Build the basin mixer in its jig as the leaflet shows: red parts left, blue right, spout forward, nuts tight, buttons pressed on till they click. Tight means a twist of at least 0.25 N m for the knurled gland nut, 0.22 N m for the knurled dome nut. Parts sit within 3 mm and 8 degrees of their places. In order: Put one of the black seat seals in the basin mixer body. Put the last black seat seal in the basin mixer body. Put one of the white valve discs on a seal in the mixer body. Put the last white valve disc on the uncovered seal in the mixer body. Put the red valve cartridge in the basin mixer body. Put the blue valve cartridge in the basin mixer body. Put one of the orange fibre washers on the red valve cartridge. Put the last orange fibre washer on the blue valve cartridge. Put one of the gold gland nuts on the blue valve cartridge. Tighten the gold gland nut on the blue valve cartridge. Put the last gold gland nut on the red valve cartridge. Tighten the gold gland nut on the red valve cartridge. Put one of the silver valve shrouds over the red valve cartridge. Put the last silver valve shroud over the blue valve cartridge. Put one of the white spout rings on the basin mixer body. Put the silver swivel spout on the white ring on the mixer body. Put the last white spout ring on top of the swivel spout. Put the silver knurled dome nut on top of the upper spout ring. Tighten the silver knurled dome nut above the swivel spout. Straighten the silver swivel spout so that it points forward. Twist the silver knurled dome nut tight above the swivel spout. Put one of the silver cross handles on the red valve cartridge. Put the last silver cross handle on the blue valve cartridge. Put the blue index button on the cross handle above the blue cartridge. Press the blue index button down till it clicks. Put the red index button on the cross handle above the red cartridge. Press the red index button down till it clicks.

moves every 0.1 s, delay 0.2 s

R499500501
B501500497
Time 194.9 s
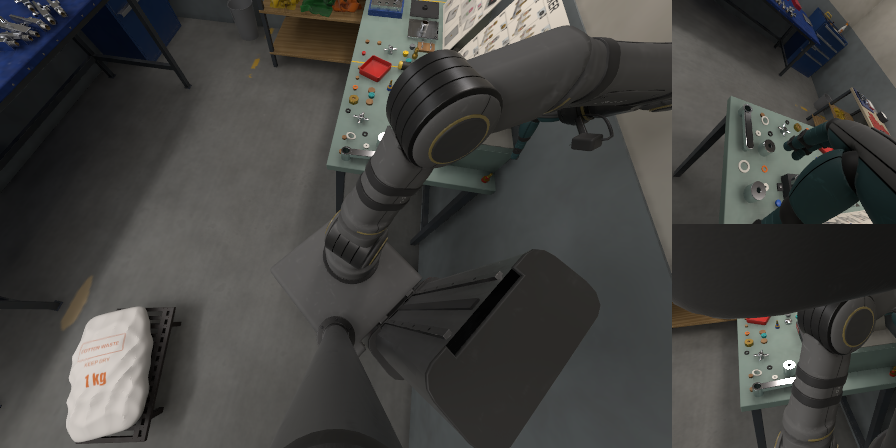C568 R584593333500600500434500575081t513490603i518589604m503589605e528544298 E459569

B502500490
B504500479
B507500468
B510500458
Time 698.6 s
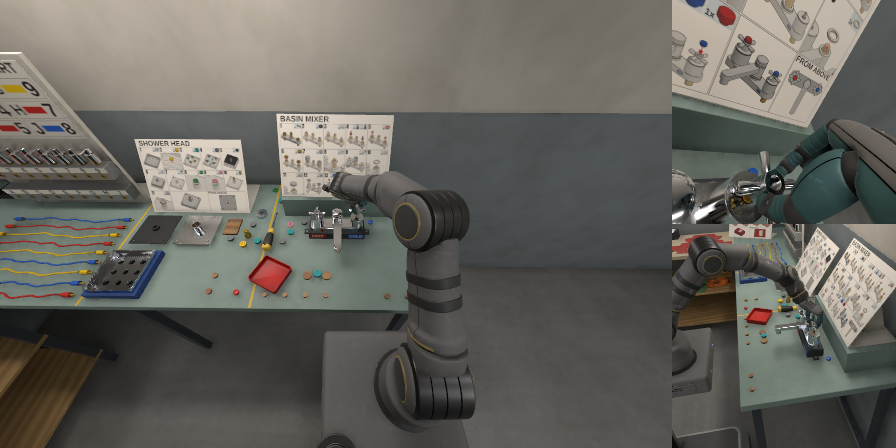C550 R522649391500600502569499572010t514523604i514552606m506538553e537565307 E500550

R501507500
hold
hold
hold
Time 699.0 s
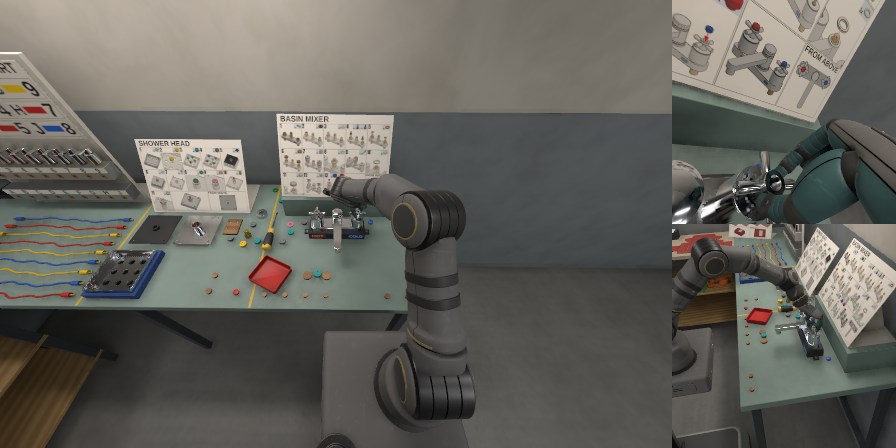C550 R522652391499600502569499572010t514523604i514552606m506538553e537566308 E500550

Rt501508498i501492497
Rt500503499i500497499
Rt500499500i500501500
Rt500499500i500501500
Rt500498500i500502500
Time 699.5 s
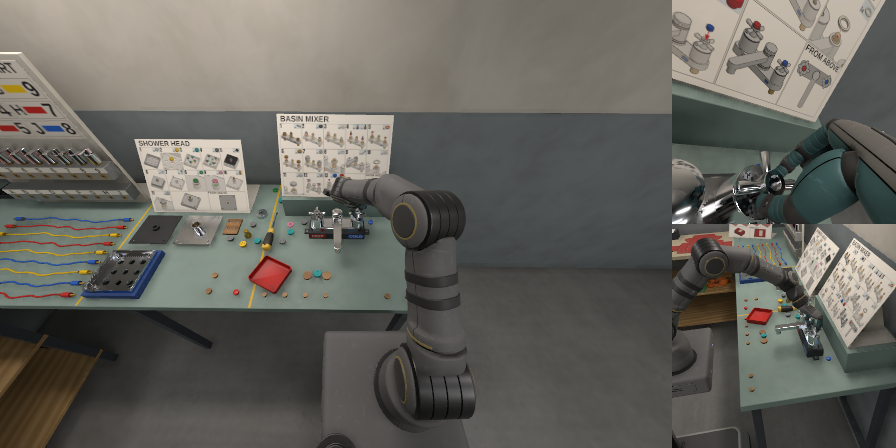C550 R522652391499600502569499572011t514522604i513553606m506538553e537566308 E500550

Rt500498500i500502500
Rt500494500i500507500m500500501
Rt500496500m500499505
Rt499498500
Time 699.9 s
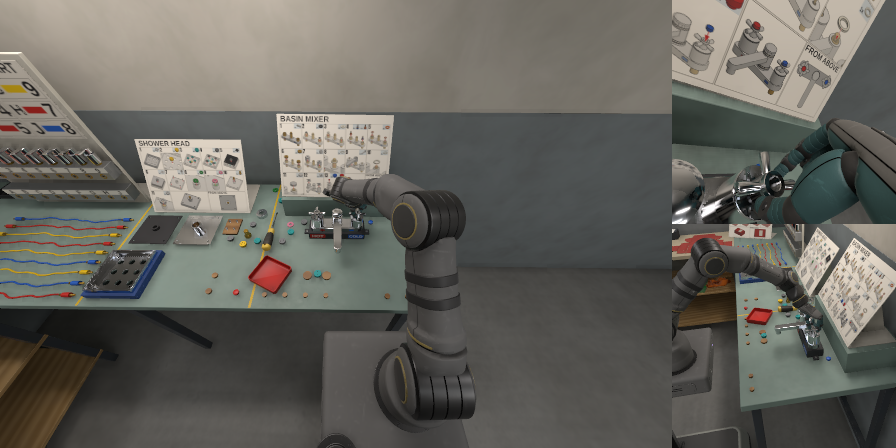C550 R522652391499600502569499572016t514519604i513556606m506538553e537566308 E500550

Rt499501500m500500505
R500499500i499501500m500500505
R500495500
R500489500m500499503
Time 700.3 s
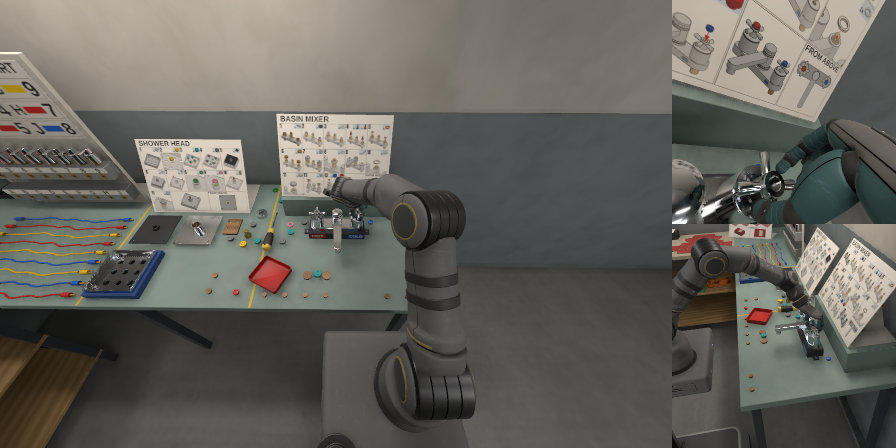C550 R522652391499600502569499572019t513517604i513561606m506537559e537566308 E500550

R501482500
R501477500
R501474500
R501474500
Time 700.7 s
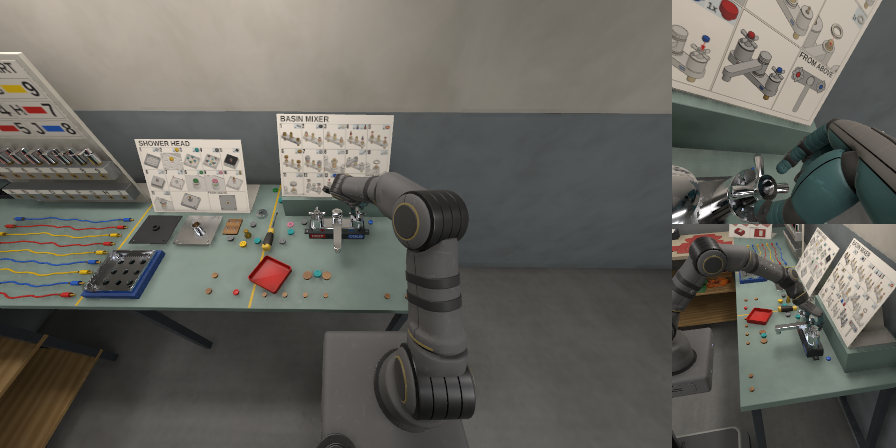C550 R522647391499600502569499573019t513518604i512561606m506536562e538565307 E500550

R501482500
R501490500
hold
hold
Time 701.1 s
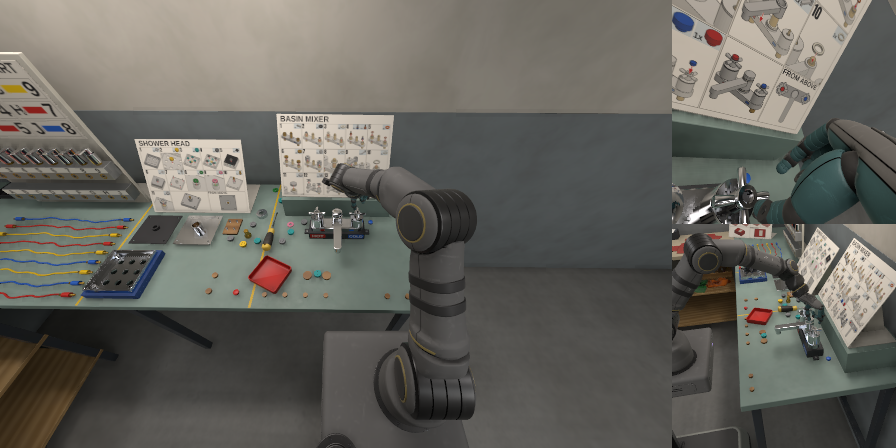C550 R522640391499600502569499572019t513518604i512561606m506536562e538562304 E500550

hold
R501491501499498500500
R502484501499496499500
R504479503499491498500
R506482504498487498500
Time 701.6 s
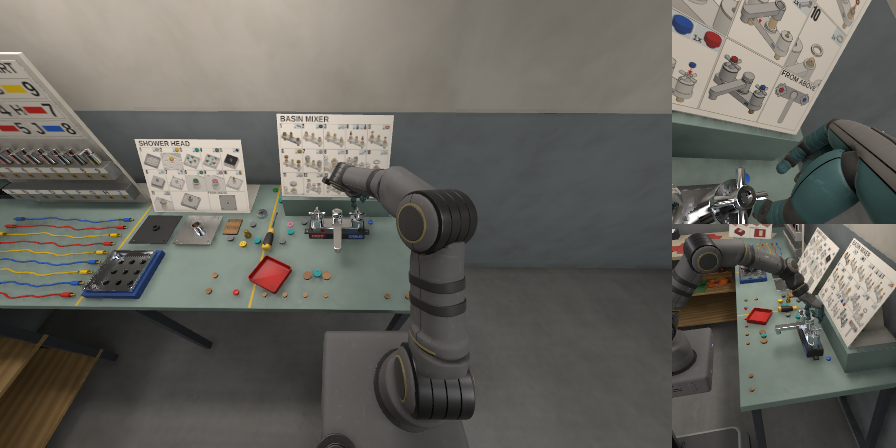C550 R522638391499600501568500574019t513518604i512561606m506536562e538562304 E500550

R508489506498482497500
R509495507497479496500
R509501507498477496500e514499499
R509505507498477496500
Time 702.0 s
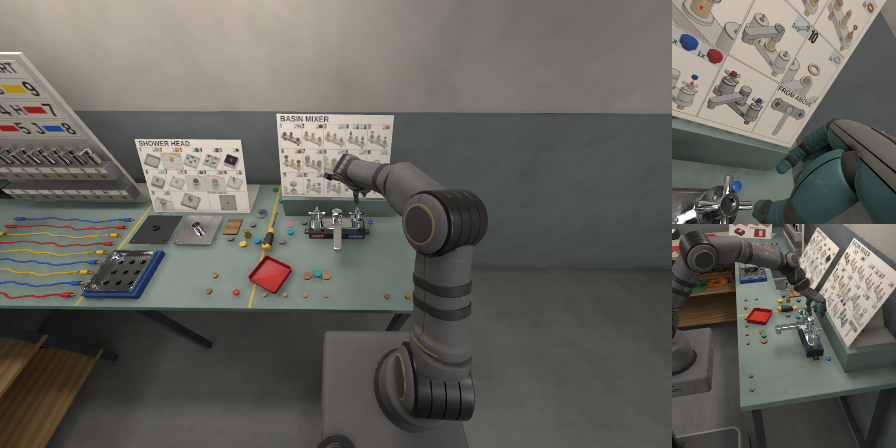C550 R524634393502600499553499585019t513518604i512561606m506536562e541560302 E500550

R510509507498477496500
R510511507498477495500
R509512507498476495500
R509514507499476495500
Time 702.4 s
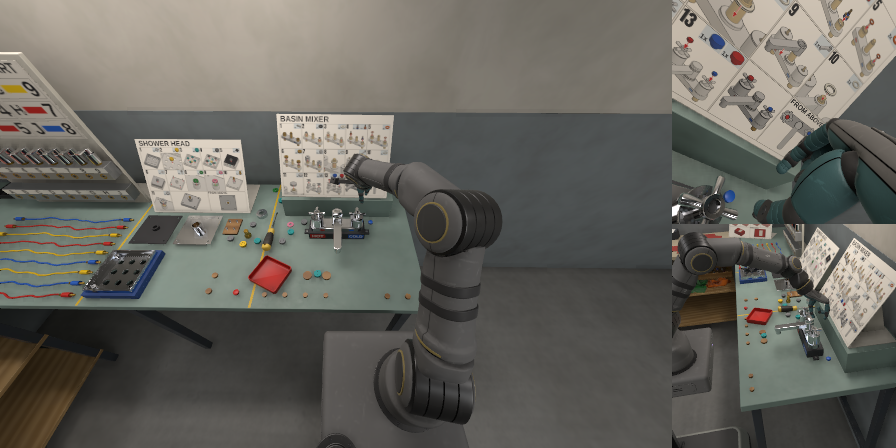C550 R527636395507600498532500595019t513518604i512561606m506536562e545561302 E500550

R509516506499476495500
R510518506500477495500
R510519506500477495500
R510520506501477496500
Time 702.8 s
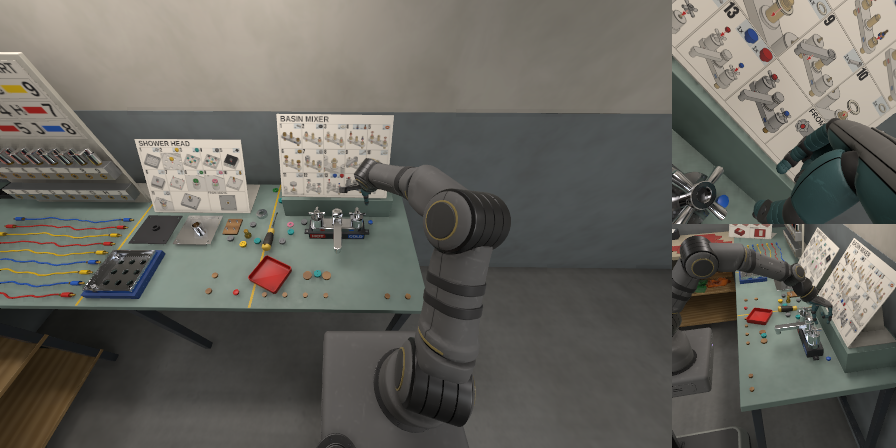C550 R530640397514599499505500600019t513518604i512561606m506536562e550562304 E500550

R509521507501477496500
R510523506501477495500
R509525506501476495500
R510527506502477495500
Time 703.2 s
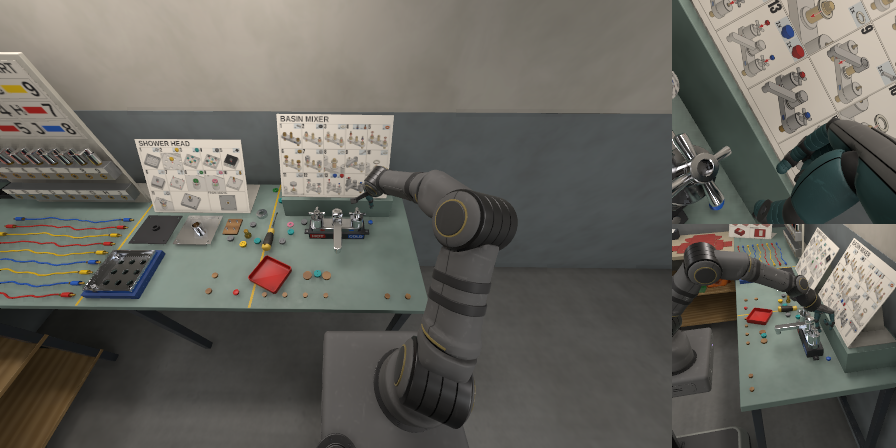C550 R533647399519598504479500598019t513518604i512561606m506536562e555566306 E500550

R509529506502478496500
R508530505502481497500
R507529504502485498500
R505526502501490499500
